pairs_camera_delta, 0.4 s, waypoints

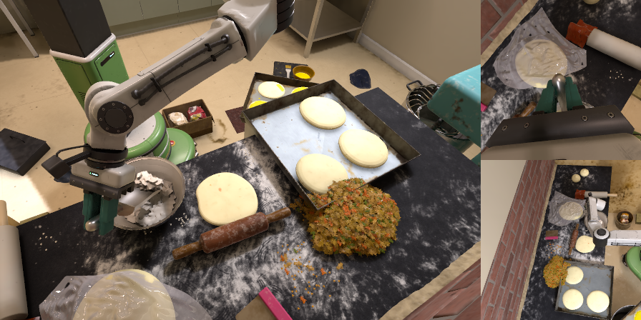R -265 120 503, -22 94 25, -95 -26 15, 21. Camera 653, 4 -59 -80

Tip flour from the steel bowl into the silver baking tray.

position x=-2 y=-21 z=-49 rotation rx=+4.4 ry=+1.0 rz=-0.4 grip=-21
